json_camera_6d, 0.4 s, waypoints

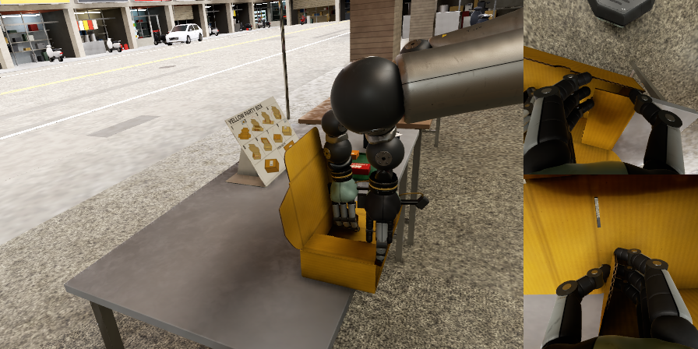R 263 145 1104, 23 92 32, -44 39 -81, 0, tips 0 -7 140, 23 14 147, 0 8 144, -23 1 142. L 276 166 871, 8 91 41, -24 41 -88, 58, tips 0 37 145, 23 -36 147, 0 -38 147, -23 -33 146. Base. Camera 614, -9 -92 -39
{"right": {"position": [0.263, 0.145, 1.104], "rotation": [0.868, -0.040, -0.494, -0.441, 0.394, -0.806], "gripper": 0.000, "thumb": [0.000, -0.007, 0.140], "index": [0.023, 0.014, 0.147], "middle": [0.000, 0.008, 0.144], "ring": [-0.023, 0.001, 0.142]}, "left": {"position": [0.276, 0.166, 0.871], "rotation": [0.966, 0.027, -0.255, -0.243, 0.413, -0.878], "gripper": 0.058, "thumb": [0.000, 0.037, 0.145], "index": [0.023, -0.036, 0.147], "middle": [0.000, -0.038, 0.147], "ring": [-0.023, -0.033, 0.146]}, "base": [0.000, 0.000, 0.000]}

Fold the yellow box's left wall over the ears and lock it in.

{"right": {"position": [0.263, 0.145, 1.105], "rotation": [0.870, -0.033, -0.493, -0.442, 0.393, -0.806], "gripper": 0.000, "thumb": [0.000, 0.015, 0.128], "index": [0.023, -0.005, 0.139], "middle": [0.000, -0.006, 0.138], "ring": [-0.023, -0.005, 0.139]}, "left": {"position": [0.277, 0.168, 0.877], "rotation": [0.967, 0.030, -0.255, -0.246, 0.393, -0.886], "gripper": 0.051, "thumb": [0.000, 0.035, 0.145], "index": [0.023, -0.031, 0.147], "middle": [0.000, -0.034, 0.147], "ring": [-0.023, -0.032, 0.146]}, "base": [-0.001, 0.000, 0.000]}
